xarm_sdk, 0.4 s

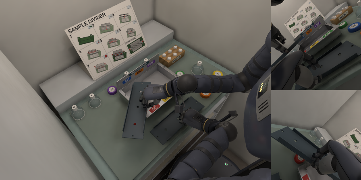R 458 -49 148, 24 4 -97, 94 25 25, 0, tips 15 41 124, 23 52 126, 7 52 126, -10 43 56, -21 38 54. L 274 -91 58, 26 -12 -96, -86 41 -29, 19, tips 15 -30 124, 23 -64 126, 6 -65 125, -10 -40 66, -22 -39 59. Base. Camera 294 348 836, 29 -53 -80, -91 -40 -6
right.set_servo_cartesian([458.2, -49.0, 147.7, 165.7, 1.0, 104.5])
right.set_gripper_position(0)
right.move_thumb(15.0, 40.8, 123.6)
right.move_index(23.4, 52.0, 125.8)
right.move_middle(6.5, 52.5, 125.9)
right.move_ring(-10.0, 43.1, 56.2)
right.move_little(-20.5, 38.2, 53.9)
left.set_servo_cartesian([274.1, -91.2, 57.9, -163.3, 0.3, -115.5])
left.set_gripper_position(172)
left.move_thumb(14.9, -29.8, 124.0)
left.move_index(23.3, -64.1, 125.7)
left.move_middle(6.5, -64.5, 125.4)
left.move_ring(-9.9, -40.0, 65.9)
left.move_little(-21.6, -39.0, 59.2)
base.move(0.0, 0.0, 0.0)

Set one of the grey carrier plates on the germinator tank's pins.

right.set_servo_cartesian([449.0, -96.8, 149.6, 162.7, 1.9, 87.3])
right.move_thumb(20.7, 75.8, 104.0)
right.move_index(18.3, 32.5, 116.8)
right.move_middle(4.3, 34.2, 114.7)
right.move_ring(-10.2, 43.4, 55.7)
right.move_little(-20.2, 38.6, 54.2)
left.set_servo_cartesian([273.8, -91.0, 57.9, -163.2, 0.3, -115.5])
left.set_gripper_position(180)
left.move_thumb(14.5, -28.8, 124.5)
left.move_index(23.4, -64.2, 125.7)
left.move_middle(6.5, -64.7, 125.5)
left.move_ring(-10.0, -40.1, 66.2)
left.move_little(-21.3, -38.9, 59.7)
base.move(-0.1, 0.0, 0.0)
